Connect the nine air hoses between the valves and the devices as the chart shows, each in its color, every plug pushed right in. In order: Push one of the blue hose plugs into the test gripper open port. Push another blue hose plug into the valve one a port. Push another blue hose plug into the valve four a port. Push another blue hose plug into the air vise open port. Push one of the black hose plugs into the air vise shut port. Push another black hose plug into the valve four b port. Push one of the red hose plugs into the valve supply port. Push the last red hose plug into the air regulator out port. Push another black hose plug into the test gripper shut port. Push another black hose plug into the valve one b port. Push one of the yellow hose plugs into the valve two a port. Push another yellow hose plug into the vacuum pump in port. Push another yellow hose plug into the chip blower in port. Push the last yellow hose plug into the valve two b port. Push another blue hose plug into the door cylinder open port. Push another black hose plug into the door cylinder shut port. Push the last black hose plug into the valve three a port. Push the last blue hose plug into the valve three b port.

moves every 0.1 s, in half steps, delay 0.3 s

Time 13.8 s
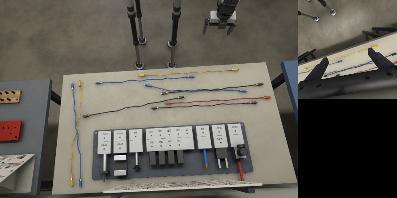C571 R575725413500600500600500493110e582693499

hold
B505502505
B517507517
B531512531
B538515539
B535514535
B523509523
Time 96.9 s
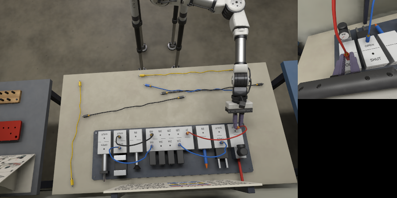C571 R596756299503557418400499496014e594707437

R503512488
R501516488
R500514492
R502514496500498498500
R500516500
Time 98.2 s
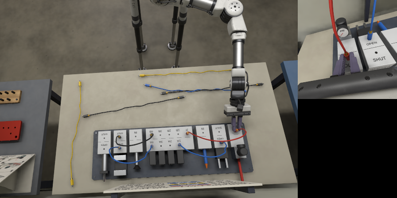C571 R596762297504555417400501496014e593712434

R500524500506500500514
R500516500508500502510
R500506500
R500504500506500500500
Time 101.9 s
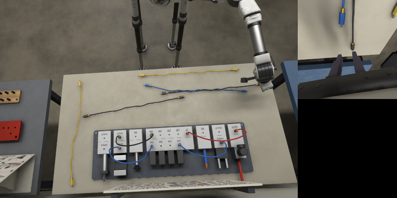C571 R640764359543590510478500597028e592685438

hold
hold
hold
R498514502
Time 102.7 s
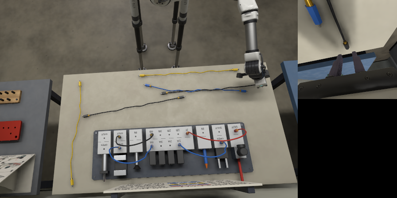C571 R644770365557582504493500600028e593684443

R500524502
R500514500
R500506500
hold
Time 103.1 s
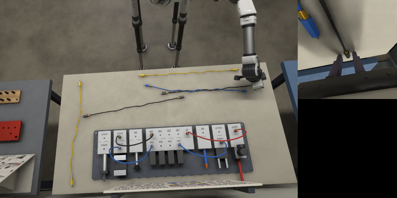C571 R643777365557582504492500600028e594688442

R500504500500500500473
hold
hold
hold
hold
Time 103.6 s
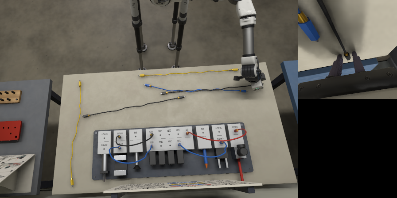C571 R643777365557582504492500600027e594689441

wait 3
R502488500500498504500
R502470498500494506500
R500440498499488510500
R492418492497482518500
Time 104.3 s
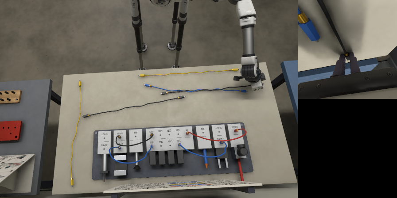C571 R643777365557582504492500600014e594689441

R471414474493472528500e493482484
R444426457490462538500
R423448444486456543500
R411464433482454545500
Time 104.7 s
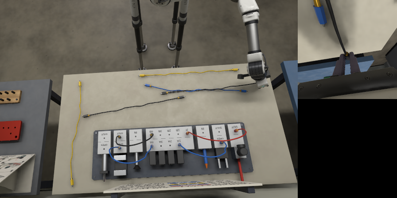C571 R643766364550586508484500599014e593684442

R407474433478454543500
R407478433474454541500
R409478435468454538500
R409480437466454536500
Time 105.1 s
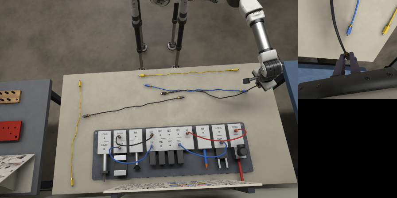C571 R627753353519598509454500589014e591685433

R409480441462454532500
R409482441460452528500
R409484441457452526500
R409486439455454522500
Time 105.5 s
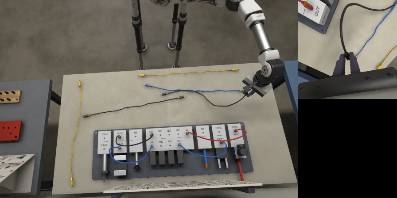C571 R607749339490599489427500568014e591688433

R417494436453456518500
R430504430453456514500
R450520427457462510500
R466532426464468506500
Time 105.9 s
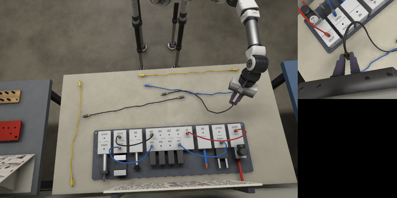C571 R588745326482588455407500538014e595691443

R484540427470474502500
R494542432474478501500
R499536448480484499500
R500524466486490497500
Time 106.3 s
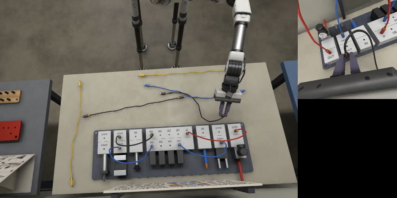C571 R577749311493569428400500509014e594692441

R501510484
R500504494
hold
R500502500500500500500
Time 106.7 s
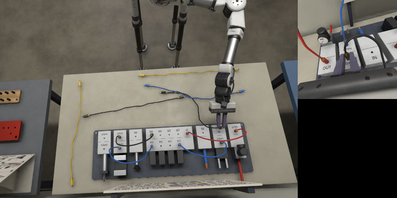C571 R576756299503558419400500496014e593703434

hold
hold
R500506494
R499512490
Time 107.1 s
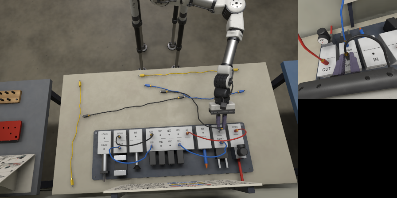C571 R576756298503557418400500496014e593705433

R499514490
R500514494
R500516498
R500518498
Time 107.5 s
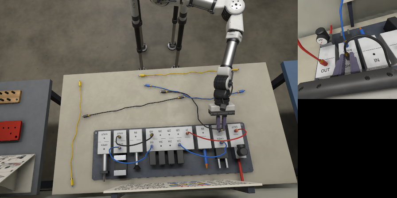C571 R576758297503558418400500496014e592706432

R500520500
R500524500
R500528500e498510496
R500532500e498506496
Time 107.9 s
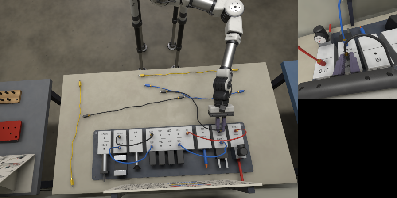C571 R576760296503557418400500496014e592708431

R500526500
hold
hold
R500514500506500500515
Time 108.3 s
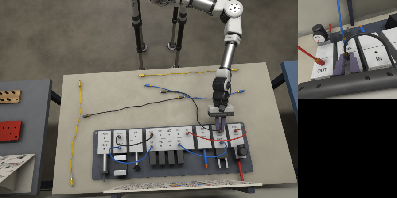C571 R576762296503555417400500496014e592710431

R500506500506500500510
R498502500
hold
hold
hold
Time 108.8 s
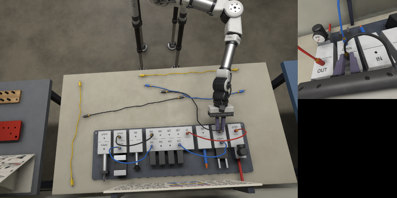C571 R576762296503556417400500496014e592710431

hold
hold
R499492512
R501480528
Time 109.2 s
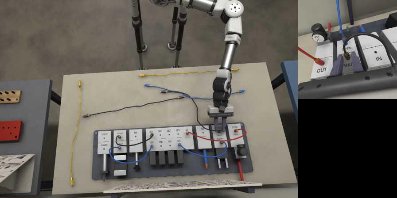C571 R576762296503557418400500496024e592709431

R499464550
R495454566502498500500e519468561
R482454575510490501500e513454555
R466460574520482503500e506446534
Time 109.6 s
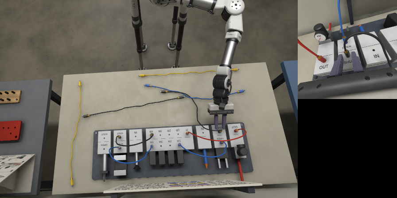C571 R576759300503557418400500496024e593708434

R448476567532470506500e494436494
R433488561542460510500
R423496554547456514500
R423498550547456516500
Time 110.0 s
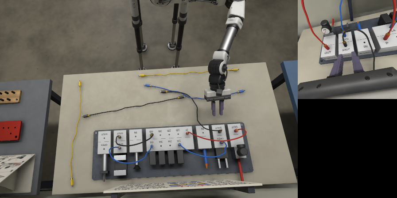C571 R571750316510565425401500486024e596699444

R423502548547456520500
R422506546545454526504
R424512544542454530500
R424516544540454532500
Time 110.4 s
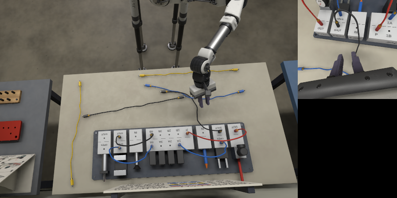C571 R556749328521587456410499456024e591687433

R424520544538454536500
R426526542534454538500
R428532540530456540500
R428534538526456543500
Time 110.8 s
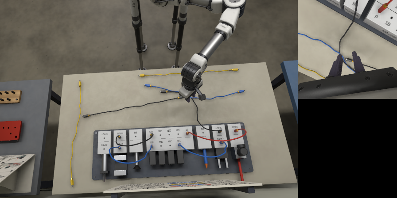C571 R539752338509599490430499428028e585686420

R430538538522456545500
R432540539518456547500
R436538537512458545500
R446534531508462538500
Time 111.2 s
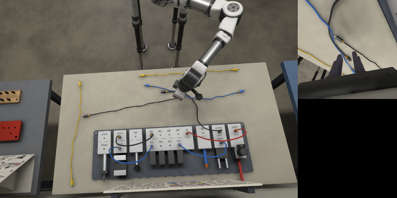C571 R524758347479597509458500409028e585696417

R461524524506474530500
R475516515503484520500
R488508507
R496502502500498502500
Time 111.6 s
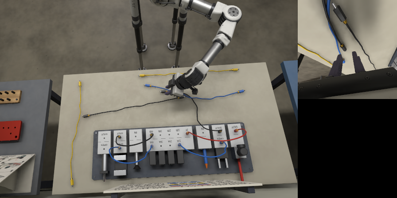C571 R511766354449585507487500401028e590712426

hold
hold
R502512502498500492496
R502524502499502484500
R500528502499502484500
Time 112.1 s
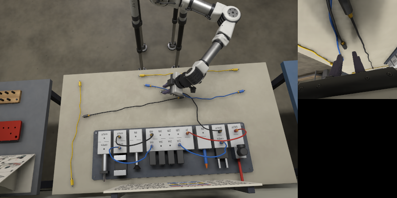C571 R509767356443582505492500400028e591717429

R500526500499500488500
R500524498498500492500
R500520496
R499512488
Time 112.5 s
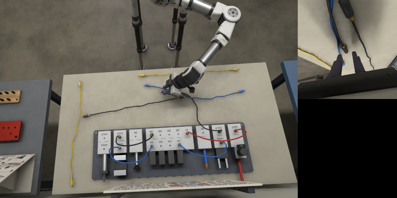C571 R509771356450587505491500400024e590714427

R497506484
R497506484
R501508488
hold
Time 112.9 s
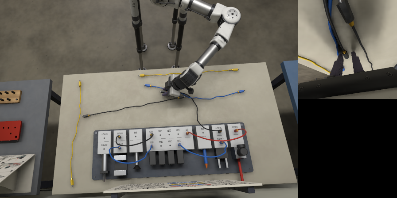C571 R509775355453588504491500400024e589715425

R500502498
R498500500500500500476
hold
R500500500
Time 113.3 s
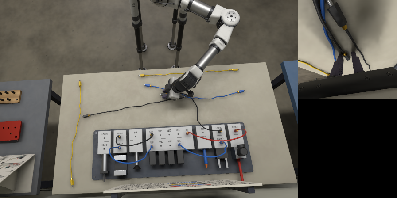C571 R509777352453588504491500400024e588715423

hold
hold
hold
hold
